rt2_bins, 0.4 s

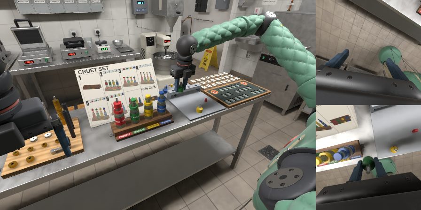R 626 42 1036, 10 -2 -99, -22 -98 0, 34. L 440 647 1144, 0 0 -100, 0 -100 0, 110. Base. Camera 142 589 1402, 65 -54 -54, -64 -77 0

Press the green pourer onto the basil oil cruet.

0 152 196 147 126 121 130 200 128 128 128 128 128 128 0 128 128 128
